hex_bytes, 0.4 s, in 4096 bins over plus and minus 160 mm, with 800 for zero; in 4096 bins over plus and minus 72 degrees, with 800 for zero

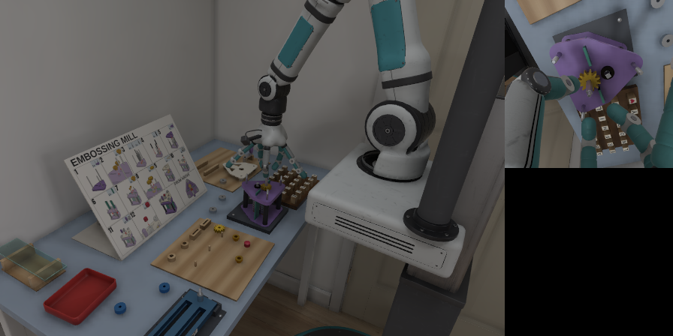R 72 505 963, 0 100 -1, 20 0 98, 43, tips 0 -29 147, 112 -36 129, 17 24 146, -18 24 146, -112 -36 130. Base. Camera 686, 2 46 89, 100 -5 0

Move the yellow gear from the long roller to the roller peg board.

8038008188048047F5BA0800800800800800800800800800800800800800800800800800800
